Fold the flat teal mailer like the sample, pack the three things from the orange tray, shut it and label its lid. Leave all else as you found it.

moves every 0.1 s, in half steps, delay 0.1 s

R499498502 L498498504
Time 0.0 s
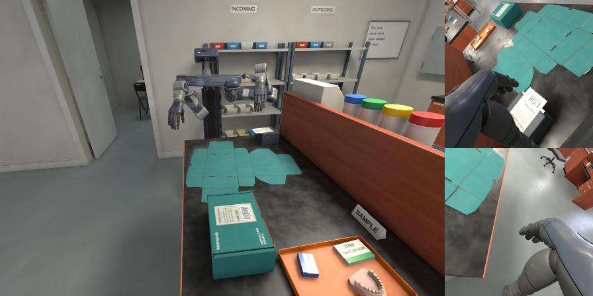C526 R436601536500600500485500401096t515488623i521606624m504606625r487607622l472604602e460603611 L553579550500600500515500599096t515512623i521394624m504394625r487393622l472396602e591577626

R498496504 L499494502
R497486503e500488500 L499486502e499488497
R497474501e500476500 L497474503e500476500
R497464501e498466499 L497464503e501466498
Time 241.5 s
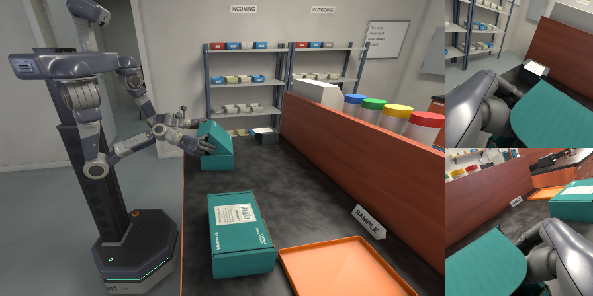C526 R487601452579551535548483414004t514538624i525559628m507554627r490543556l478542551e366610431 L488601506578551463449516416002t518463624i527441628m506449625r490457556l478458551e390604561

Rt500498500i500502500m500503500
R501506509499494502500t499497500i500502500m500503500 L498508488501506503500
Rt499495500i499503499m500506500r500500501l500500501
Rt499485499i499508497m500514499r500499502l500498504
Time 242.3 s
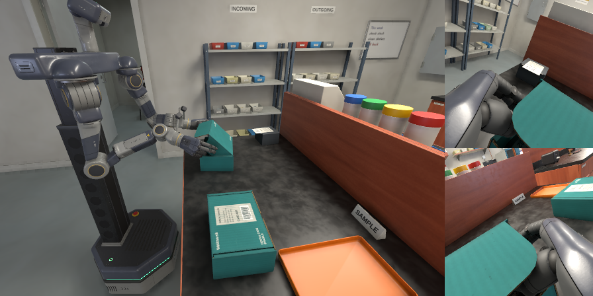C526 R487603454577552537551484416051t515512624i523580625m506576626r490541561l478540555e366610431 L488602505577551462448516416001t519463624i526444627m506450625r490457556l478458551e390604561

Rt500502501i500497501r500499505l501499504
Rt500508502i501497502m500499500l501499503 Lt500487496i496514495m500504498
Ri501495502m500497499r500500502l501499501
Rt500511501i500493501m500494499r500500497l501500497
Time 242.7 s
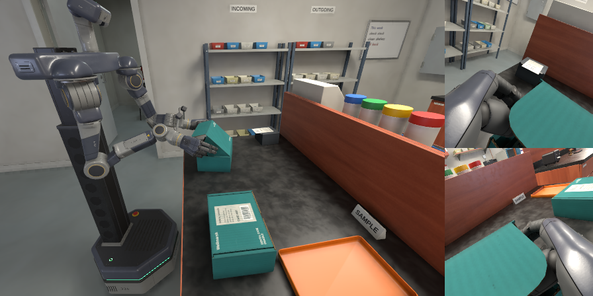C526 R487603454577552537551484416061t515506624i523583624m506580626r490540565l479539559e366610431 L488602505577551461447516417000t519463624i525445627m506451625r490457556l478458551e390604561

Rt501513500i499491500m500491499r500500497
Rr500500497
Rt500499500i500499500m500502501r500500499
Rm500509501r500500502l500500502 L500504496
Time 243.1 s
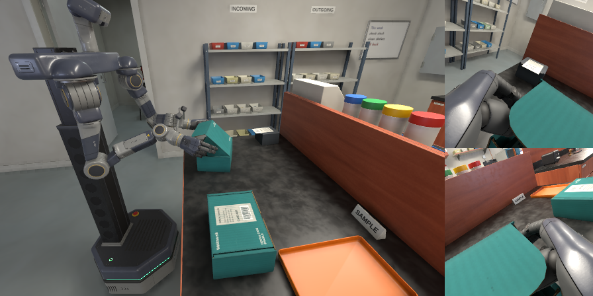C526 R487603454577552537551484416042t516519625i523579625m506572625r490540563l479539557e366610431 L488602505577551461447516417000t519463624i525445627m506451625r490457556l478458551e390604561

Rt499495500m500510501r500501503l500500503
R488494497m500505500r500500502l500500502
R461474480m500500499r500500502l500500501
R440460456i501497500
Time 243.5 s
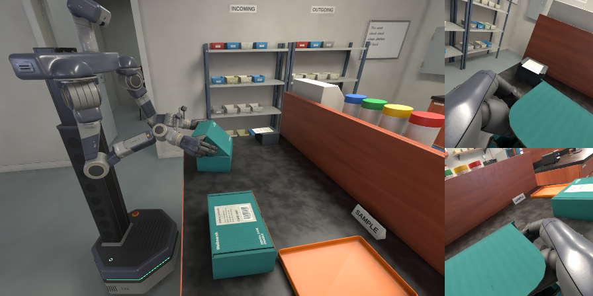C526 R487602454577552537551484416052t515514625i523581625m506581626r490540565l479539559e365610433 L488602505577551461447516417000t519463624i525445627m506451625r490457556l478458551e390604561

R445468430i500499500m500499500
R464482414497496501500
R480486412492488503500
R489480428483478504500 Lt499486495i496513495
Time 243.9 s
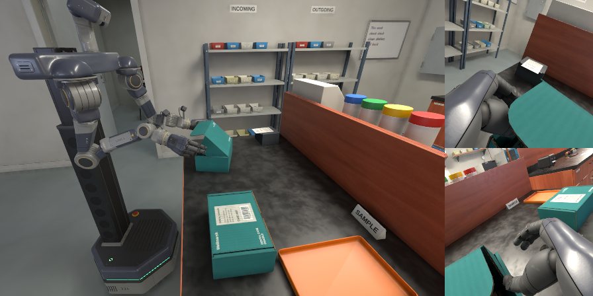C526 R476596440576553538553484416051t515514625i524579625m506580625r490540566l479539559e350605444 L488602505576551461447516417000t519463624i525446627m506451625r490457556l478458551e390604561

R492468462474466506500
R494458493468458509500
R497454507466454508500
R498454510466452510500 Li498511496
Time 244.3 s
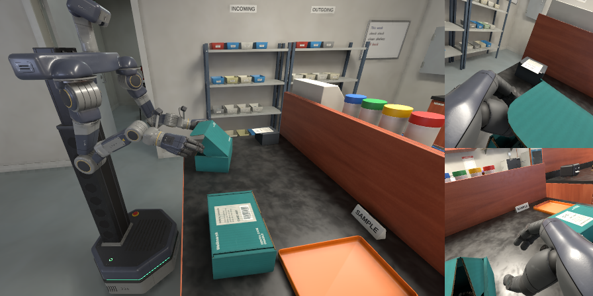C526 R474590431564563544571474435050t515514625i524579625m506579625r490540566l479539559e357608437 L488602504576551461447516417000t519463624i524446627m506451625r490457556l478458551e390604561

R498454510466452510500
R500454511466454508500
R504456512468454510500
R506460522468454510500
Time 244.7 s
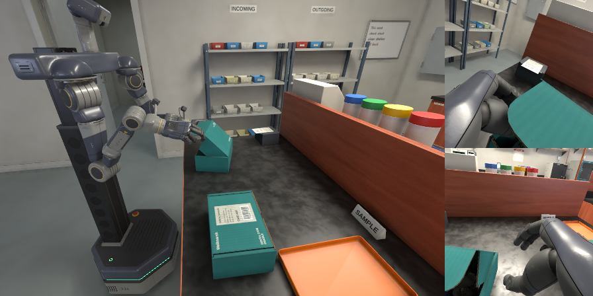C526 R473580433543579545590467473050t515514625i524579625m506579625r490540566l479539559e380610425 L488602504576551461447516417000t519463624i524446627m506451625r490457556l478458551e390604561

R512468539468454510500
R517476559468454510500
R523482575466454508500e594448465
R528488585466454508500
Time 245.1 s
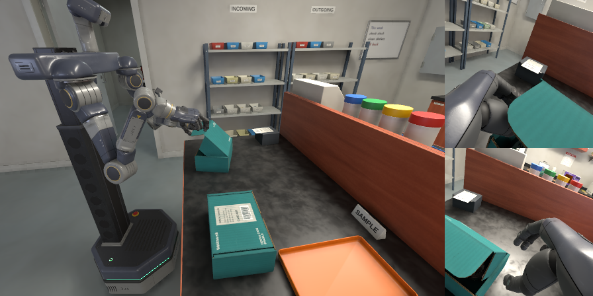C526 R475573441521591534595473514050t515514625i524579625m506579625r490540566l479539559e404602412 L488602504576551461447516417000t519463624i525446627m506451625r490457556l478458551e390604561

R530490590468456509500
R531490593468456509500 Lt498486495
R531490593469456507500
R527498591474460506500
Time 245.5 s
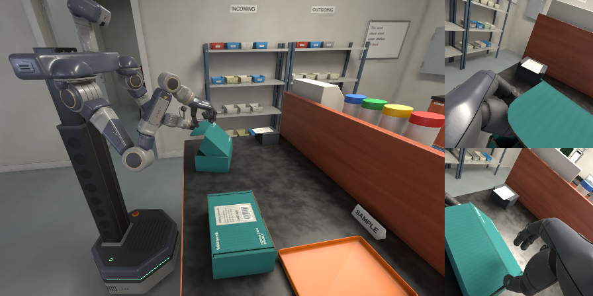C526 R482572460505599514585488552050t515514625i524579625m506579625r490540566l479539559e425588411 L488602504576551461447516417000t519463624i525446627m506451625r490457556l478458551e390604561

R521522586483474504500
R513536573493488501500
R506524539498496499500
R500508511
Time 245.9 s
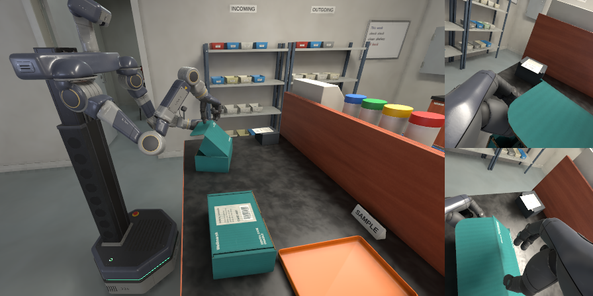C526 R487575478500600500572501570050t515514625i524579625m506579625r490540566l479539559e434579419 L488602504576551461447516417000t519463624i525446627m506451625r490457556l478458551e390604561

hold
hold
hold
hold
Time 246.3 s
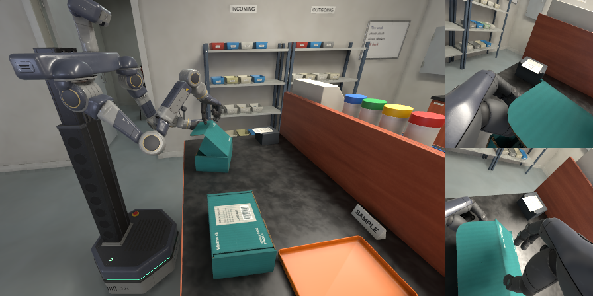C526 R487576480500600500572500570050t515514625i524579625m506579625r490540566l479539559e434580420 L488602504576551461447516417000t519463624i525446627m506451625r490457556l478458551e390604561

R498498499
R498496499
hold
hold
R490512494500506500500 Lt497486495i497510496m500503498
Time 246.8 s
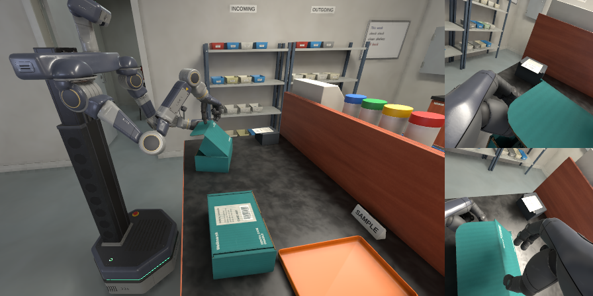C526 R487576480500600500572500570050t515514625i524579625m506579625r490540566l479539559e434580420 L488602504576551461447516417000t519463624i525446627m506451625r490457556l478458551e390604561

R482524491500512500500
R480530490500516500500
R482528491500514500500 L498504499
R489516495500508500500
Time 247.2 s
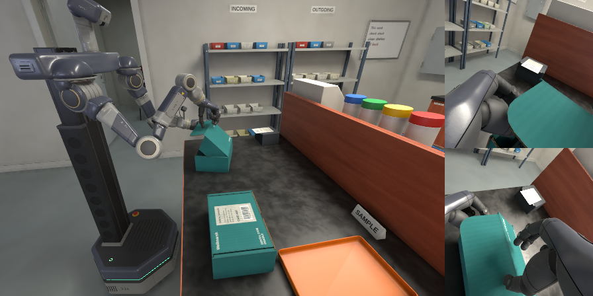C526 R484581478500600500578500563050t515514625i524579625m506579625r490540566l479539559e431584419 L488602504576552461447516417000t519463624i524446627m507451625r490457556l478458551e390604561

hold
hold
Lt498489497i498508498m499503499
Lt499496499i500503499m500501500
Lt500501500i500499500m500499500
